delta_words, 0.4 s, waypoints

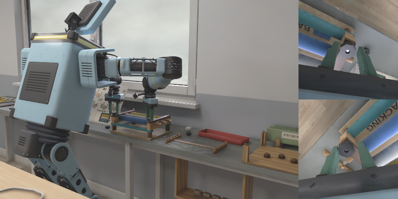R 5 384 1705, 0 100 0, -40 0 92, 37. L -222 385 1867, -3 100 0, -92 -3 39, 39. Base. Camera 1274, 0 16 99, 100 -1 0

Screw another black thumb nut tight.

R right 0 cw 1 close 37 L right 1 cw 1 close 39 B500500500
